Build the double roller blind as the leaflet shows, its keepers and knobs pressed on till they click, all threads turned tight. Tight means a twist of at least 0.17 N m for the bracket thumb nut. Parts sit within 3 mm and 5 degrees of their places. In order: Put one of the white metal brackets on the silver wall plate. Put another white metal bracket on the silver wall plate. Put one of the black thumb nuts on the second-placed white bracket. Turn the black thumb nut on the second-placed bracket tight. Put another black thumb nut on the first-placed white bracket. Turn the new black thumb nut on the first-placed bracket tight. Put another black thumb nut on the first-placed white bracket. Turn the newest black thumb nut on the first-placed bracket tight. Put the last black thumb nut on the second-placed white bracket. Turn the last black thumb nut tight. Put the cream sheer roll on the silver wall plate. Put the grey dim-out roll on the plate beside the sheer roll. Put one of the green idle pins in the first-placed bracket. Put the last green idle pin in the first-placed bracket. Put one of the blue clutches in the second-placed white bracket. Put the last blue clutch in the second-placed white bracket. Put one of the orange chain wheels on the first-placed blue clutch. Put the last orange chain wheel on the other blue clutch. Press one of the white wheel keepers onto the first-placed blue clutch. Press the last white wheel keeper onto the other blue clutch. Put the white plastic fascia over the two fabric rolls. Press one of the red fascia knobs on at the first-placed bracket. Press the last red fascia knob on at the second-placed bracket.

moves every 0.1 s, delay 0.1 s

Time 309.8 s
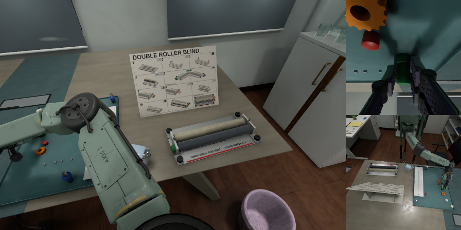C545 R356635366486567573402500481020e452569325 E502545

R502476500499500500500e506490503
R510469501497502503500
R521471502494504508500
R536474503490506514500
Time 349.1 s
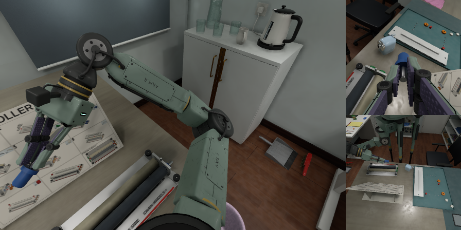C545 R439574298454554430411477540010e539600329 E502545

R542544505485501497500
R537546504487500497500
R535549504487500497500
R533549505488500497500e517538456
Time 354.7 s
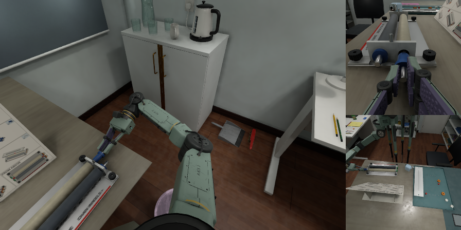C545 R435636346454528415412500547010e521614329 E502545

R500500500
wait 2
R499500498
R498500496
R497500495
R497500496
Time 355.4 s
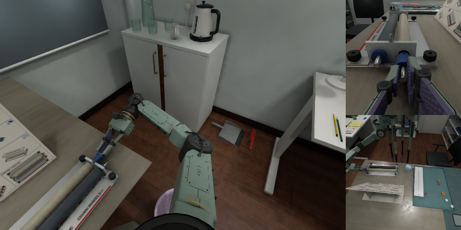C545 R434637345455528415412500547010e522615329 E502545

R497500496
R497500495
R498500495
R498500495
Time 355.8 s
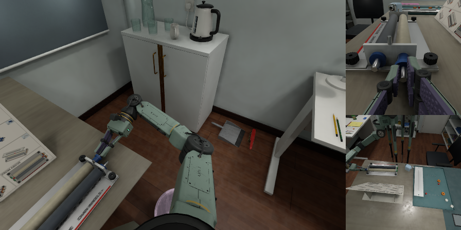C545 R433636343454528415412500547010e522616328 E502545

R497500495
R497500495
R497500495
R498500495
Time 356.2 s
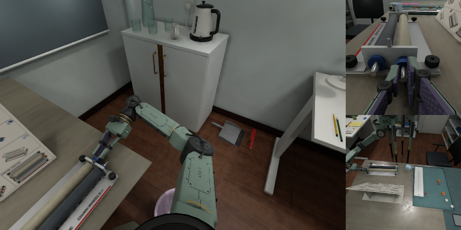C545 R432636341454528415412500547010e523617328 E502545

R498500495
R498500496
R498500497
hold
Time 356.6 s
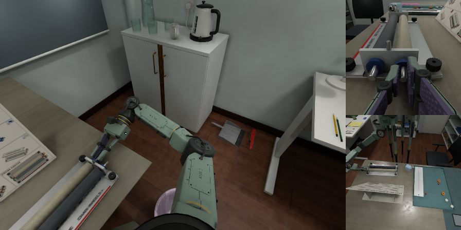C545 R431636339454528415412500547010e523617327 E502545

R500500500
hold
R500500500500500500515
hold
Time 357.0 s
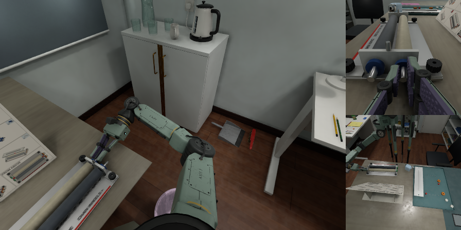C545 R431636339454527415412500547011e523618327 E502545

hold
hold
hold
hold
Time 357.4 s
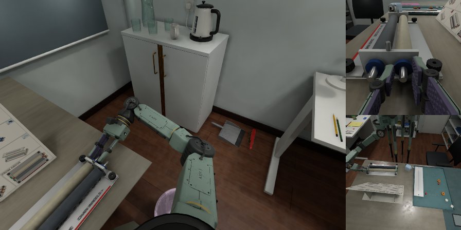C545 R431636339454528415412500547026e523618327 E502545

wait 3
R506495510
R511488519500500500520
R510474516
R504464503
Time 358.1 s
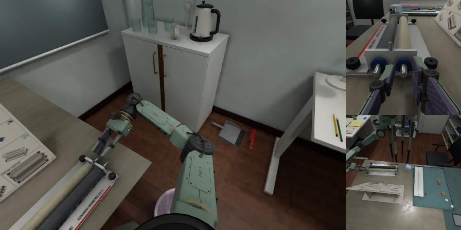C545 R434631344454527415412500548029e523614329 E502545

R498462481e516491500
R494466461e522499494
R491472449e522506490
R490476447e517508490
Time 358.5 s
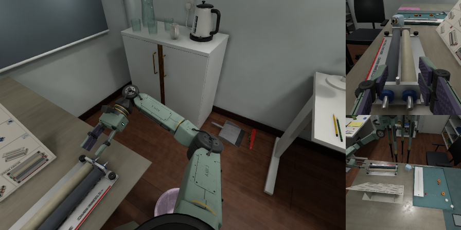C545 R432616331455528416412500547046e531612328 E502545

R489479444e514509490
R490480443e511508491
R490483444e507507493
R489485442
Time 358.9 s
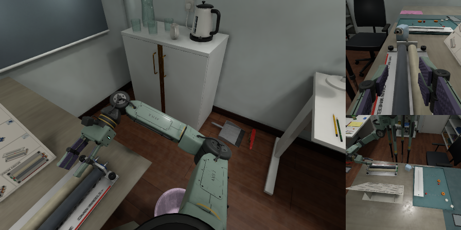C545 R428608307455528415412500547045e535615324 E502545

R488487442
R489488442
R489490441
R489492441
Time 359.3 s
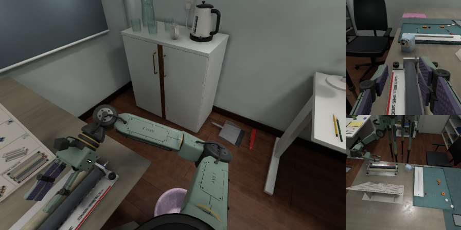C545 R423603283455528415412500547046e535617323 E502545

R489497443
R490500446e489500504
R492502457
R495502472
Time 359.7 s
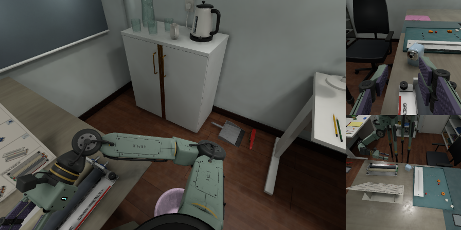C545 R419603261455528415412500547046e530617325 E502545

R497501486
hold
hold
hold
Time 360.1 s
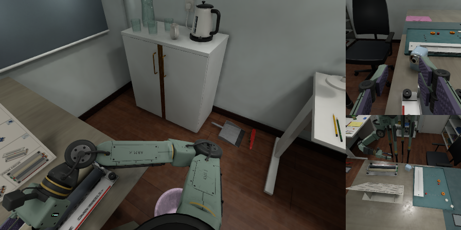C545 R418603257455528415412500547046e529617326 E502545

B499503505
B496509519
B493518536
B490525550
B490527552
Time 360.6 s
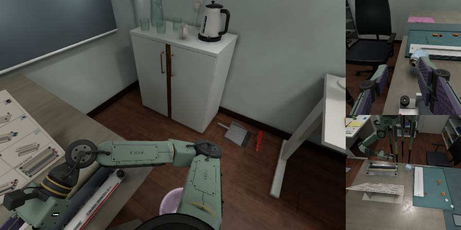C545 R418603257454527415412500547046e525617325 E502545

B491523547
B494516533
B497507514
B499501502
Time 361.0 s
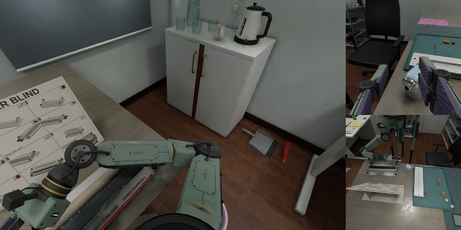C545 R418603257455528415412500547046e529617326 E502545

B500500501
B500501504
B499503506
B498504508
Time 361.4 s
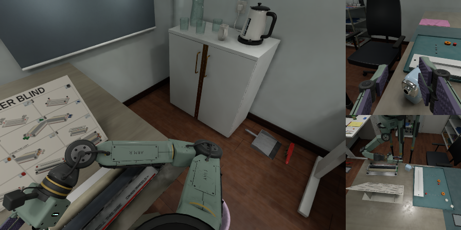C545 R418603257455528415412500547046e529617325 E502545

B498505510
B498506511
B498506512
B498507513
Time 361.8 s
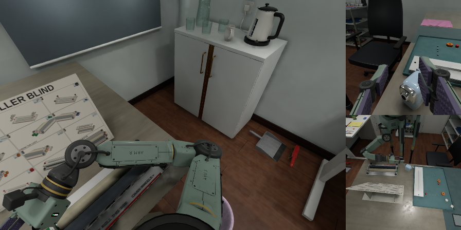C545 R418603257455527415412500547046e528617325 E502545

B497507514
B497508516
B497508517
B497509517
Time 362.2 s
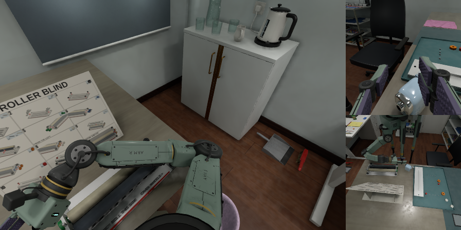C545 R418603257455527415412500547046e528617326 E502545

B497509517
B497509517
B496509518
B496509518
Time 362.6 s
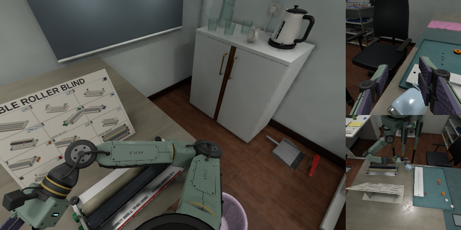C545 R418603257455527415412500547046e528617325 E502545

B497509519
B497509518
B497508517
B497508516
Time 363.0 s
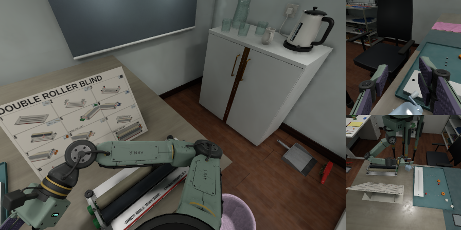C545 R418603257455527415412500547045e528617325 E502545

B497507515
B497507514
B498507513
B498506512
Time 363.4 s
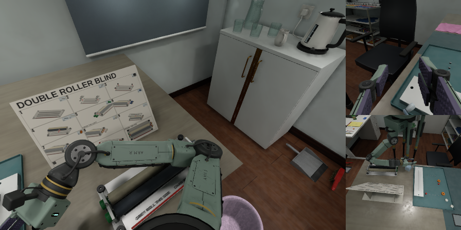C545 R418603257455527415412500547046e528617326 E502545

B498505511
B498504509
B499504508
B499503505
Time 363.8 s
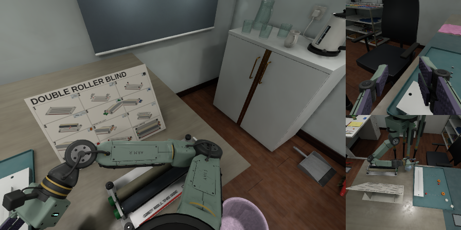C545 R418603257455528415412500547046e529617326 E502545

B499502504
hold
hold
B500501501
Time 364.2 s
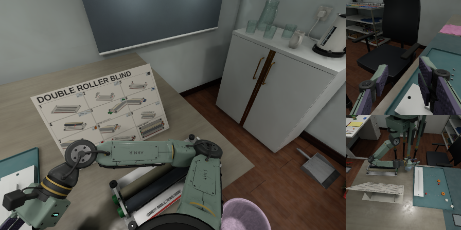C545 R418603257455528415412500547046e529617326 E502545

B500502503
B499503505
B499503506
B499503506
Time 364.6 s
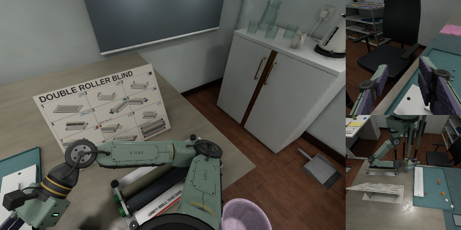C545 R418603257455527415412500547046e529617325 E502545

B499503507
B498504508
B498504509
B498504508
